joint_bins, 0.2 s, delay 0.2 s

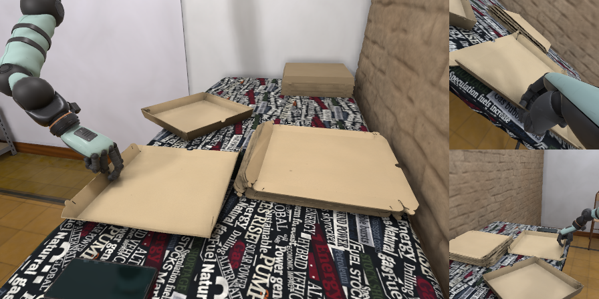R joints 73 6 59 -52 -41 -34, 267 -272 17, 1 0 -100, 100 7 1, 0, tips 16 45 118, 22 60 122, 5 61 122, -12 41 58, -27 39 53. Torso joints 429. Base. Camera 707 -755 392, -24 85 -48, 97 25 -3

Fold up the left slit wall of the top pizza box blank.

115 126 138 141 115 135 0 129 129 127 128 126 128 128 127 128 128 129 127 128 129 127 128 128 128 128
